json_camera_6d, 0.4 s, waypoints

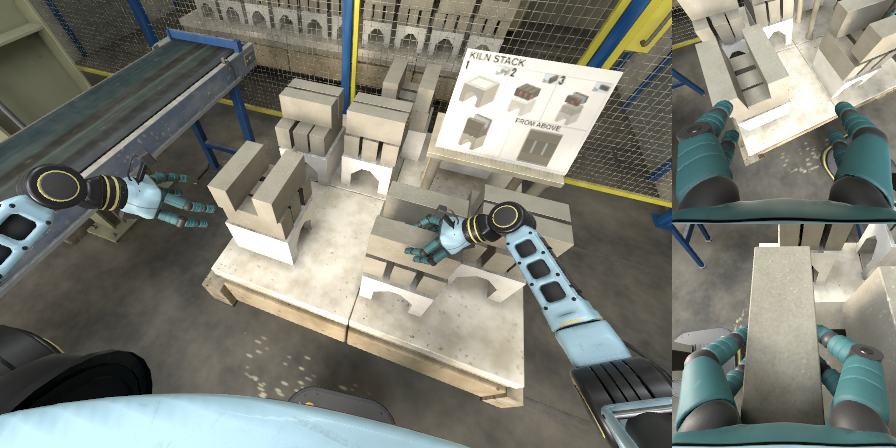R 207 46 710, -64 23 74, 35 -77 54, 58, tips 18 -38 131, 19 36 131, -19 36 131, -19 -39 131. L -313 -52 604, 51 0 86, 70 59 -41, 107, tips 18 61 131, 19 -62 131, -19 -61 131, -19 61 131. Base. Head 12 54. Camera 973, 0 -58 -82
{"right": {"position": [0.207, 0.046, 0.710], "rotation": [-0.690, -0.597, -0.409, 0.346, -0.769, 0.538], "gripper": 0.058, "thumb": [0.018, -0.038, 0.131], "index": [0.019, 0.036, 0.131], "middle": [-0.019, 0.036, 0.131], "ring": [-0.019, -0.039, 0.131]}, "left": {"position": [-0.313, -0.052, 0.604], "rotation": [0.507, -0.809, -0.297, 0.695, 0.587, -0.414], "gripper": 0.107, "thumb": [0.018, 0.061, 0.131], "index": [0.019, -0.062, 0.131], "middle": [-0.019, -0.061, 0.131], "ring": [-0.019, 0.061, 0.131]}, "base": [0.000, 0.000, 0.000], "head": [0.202, 0.950]}

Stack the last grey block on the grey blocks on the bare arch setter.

{"right": {"position": [0.209, 0.056, 0.723], "rotation": [-0.688, -0.603, -0.405, 0.354, -0.766, 0.537], "gripper": 0.043, "thumb": [0.019, -0.012, 0.125], "index": [0.019, -0.004, 0.117], "middle": [-0.019, -0.004, 0.117], "ring": [-0.019, 0.002, 0.118]}, "left": {"position": [-0.313, -0.051, 0.602], "rotation": [0.507, -0.809, -0.298, 0.695, 0.588, -0.413], "gripper": 0.107, "thumb": [0.018, 0.061, 0.131], "index": [0.019, -0.062, 0.131], "middle": [-0.019, -0.062, 0.131], "ring": [-0.019, 0.061, 0.131]}, "base": [0.000, 0.000, 0.000], "head": [0.201, 0.951]}
